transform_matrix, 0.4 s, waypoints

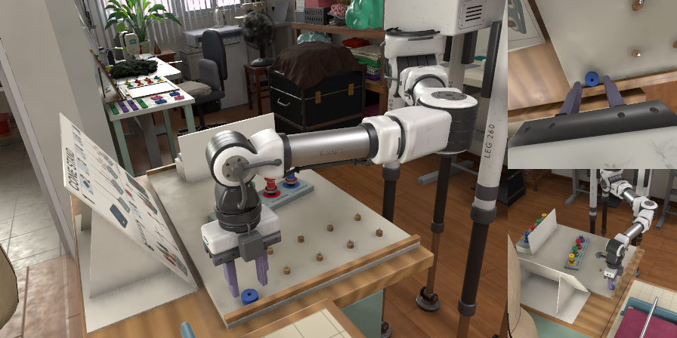R 834 199 52, 0 -1 -100, -100 7 0, 40. Base. Camera 1040 666 501, -41 -80 -44, -86 50 -10
matrix: -0.074 -0.997 -0.001 0.834 -0.997 0.074 -0.006 0.199 0.006 0.000 -1.000 0.052; gripper: 0.040
base: 0.000 0.000 0.000

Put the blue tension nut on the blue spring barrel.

matrix: -0.075 -0.997 -0.001 0.835 -0.997 0.075 -0.006 0.200 0.006 0.001 -1.000 0.026
